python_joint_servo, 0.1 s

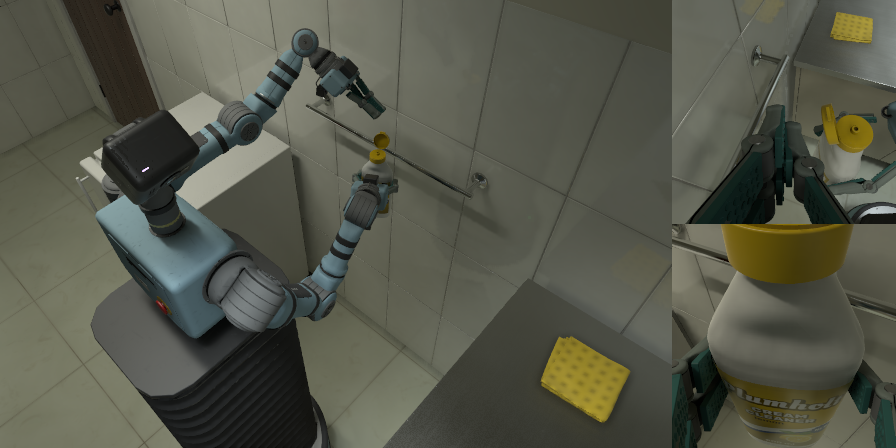R joints 31 -9 117 19 -91 -19, 540 -76 249, 77 45 -46, 50 -86 0, 78. L joints 91 -7 37 43 -97 -45, 596 -19 411, 26 -72 -64, -94 -34 0, 0. Torso joints 444. Camera -202 -699 1182, 45 48 -75, 69 -72 -5
right.servo_j([0.537, -0.156, 2.048, 0.327, -1.580, -0.333])
right.gripper.move(0.078)
left.servo_j([1.584, -0.131, 0.653, 0.755, -1.688, -0.778])
left.gripper.move(0.000)
torso.move(0.444)

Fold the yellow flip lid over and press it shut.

right.servo_j([0.538, -0.160, 2.058, 0.324, -1.590, -0.331])
right.gripper.move(0.068)
left.servo_j([1.569, -0.131, 0.691, 0.755, -1.705, -0.762])
